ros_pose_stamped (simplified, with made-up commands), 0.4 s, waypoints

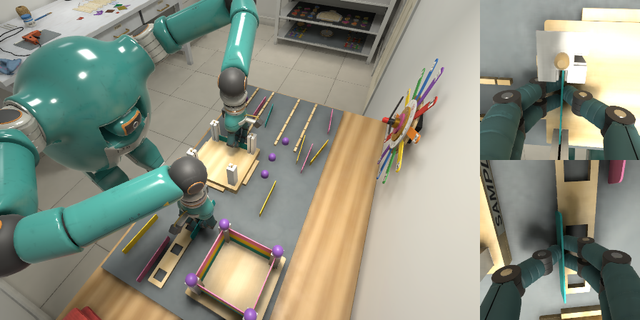R 529 -128 36, -7 -1 -100, -99 -8 7, 0, tips 0 -6 145, 12 8 146, -12 8 146. L 474 156 55, -1 6 -100, 6 -100 -6, 0, tips 0 10 144, 12 -4 146, -12 -4 146. Camera 774 -295 651, -34 52 -79, 85 52 -3
right_pose: {position: {x: 0.5291, y: -0.1276, z: 0.0364}, orientation: {x: 0.735, y: -0.677, z: -0.023, w: 0.025}}
right_gripper: {position: 0.0000}
right_thumb: {thumb_x: 0.0000, thumb_y: -0.0055, thumb_z: 0.1452}
right_index: {index_x: 0.0115, index_y: 0.0084, index_z: 0.1463}
right_middle: {middle_x: -0.0115, middle_y: 0.0084, middle_z: 0.1462}
left_pose: {position: {x: 0.4742, y: 0.1557, z: 0.0549}, orientation: {x: -0.999, y: -0.032, z: 0.002, w: 0.030}}
left_gripper: {position: 0.0000}
left_thumb: {thumb_x: 0.0000, thumb_y: 0.0098, thumb_z: 0.1443}
left_index: {index_x: 0.0115, index_y: -0.0042, index_z: 0.1455}
left_middle: {middle_x: -0.0115, middle_y: -0.0038, middle_z: 0.1458}

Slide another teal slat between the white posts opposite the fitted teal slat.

right_pose: {position: {x: 0.5291, y: -0.1277, z: 0.0526}, orientation: {x: 0.732, y: -0.680, z: -0.023, w: 0.025}}
right_gripper: {position: 0.0001}
right_thumb: {thumb_x: 0.0000, thumb_y: 0.0102, thumb_z: 0.1372}
right_index: {index_x: 0.0115, index_y: -0.0026, index_z: 0.1411}
right_middle: {middle_x: -0.0115, middle_y: -0.0029, middle_z: 0.1416}
left_pose: {position: {x: 0.4743, y: 0.1558, z: 0.0546}, orientation: {x: -0.999, y: -0.032, z: 0.001, w: 0.030}}
left_thumb: {thumb_x: 0.0000, thumb_y: 0.0109, thumb_z: 0.1444}
left_index: {index_x: 0.0115, index_y: -0.0053, index_z: 0.1456}
left_middle: {middle_x: -0.0115, middle_y: -0.0048, middle_z: 0.1458}
